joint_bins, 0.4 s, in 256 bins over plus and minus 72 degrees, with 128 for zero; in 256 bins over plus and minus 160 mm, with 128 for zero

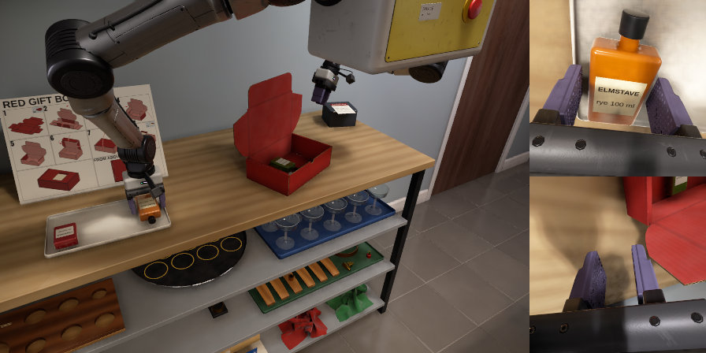R joints 28 36 -35 82 72 -88 3, 494 -252 177, -16 44 -88, -30 83 47, 30. L joints 52 56 -109 81 69 -38 32, 384 431 30, 0 0 -100, 13 99 0, 68. Torso joints 620. Base. Camera -481 600 622, 72 -46 -52, -53 -85 2

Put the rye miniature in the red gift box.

128 128 128 128 128 128 128 82 128 128 128 127 128 128 128 129 128 128 128 128
